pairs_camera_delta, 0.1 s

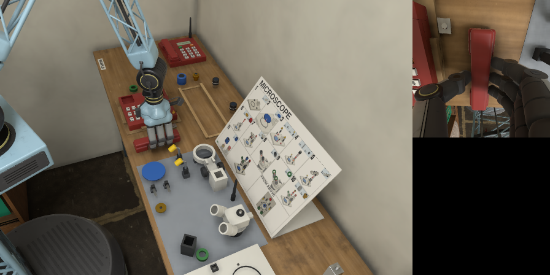R -176 -3 1226, -5 68 73, 39 68 -62, 29, tips 0 -29 176, 30 23 178, 0 24 178, -30 24 178. Base. Camera 933, 5 -69 -72

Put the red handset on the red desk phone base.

position x=-2 y=-27 z=-16 rotation rx=+0.3 ry=-4.6 rz=-4.9 grip=-15 thumb thumb_x=+0 thumb_y=+8 thumb_z=-2 index index_x=+0 index_y=-5 index_z=-1 middle middle_x=+0 middle_y=-5 middle_z=-2 ring ring_x=+0 ring_y=-5 ring_z=-2 | base forward=+0 left=+0 turn_left=+0.0
